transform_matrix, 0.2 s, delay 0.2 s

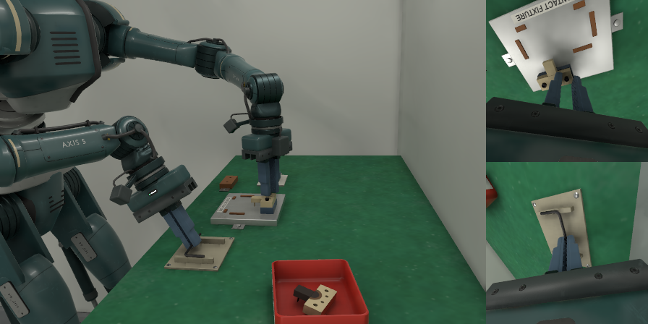R 413 -211 22, 50 -1 -87, -87 0 -50, 3. L 523 3 53, 2 1 -100, 51 86 2, 18. Base. Camera 654 -930 336, -19 95 -23, 98 19 -4
right matrix: -0.007 -0.867 0.499 0.413 -1.000 0.003 -0.009 -0.211 0.006 -0.499 -0.867 0.022; gripper: 0.003
left matrix: -0.858 0.513 0.022 0.523 0.513 0.858 0.012 0.003 -0.013 0.022 -1.000 0.053; gripper: 0.018
base: 0.000 0.000 0.000

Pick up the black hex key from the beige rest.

right matrix: -0.007 -0.867 0.499 0.413 -1.000 0.003 -0.008 -0.211 0.006 -0.499 -0.867 0.022; gripper: 0.000
left matrix: -0.858 0.513 0.022 0.523 0.513 0.858 0.012 0.003 -0.013 0.021 -1.000 0.064
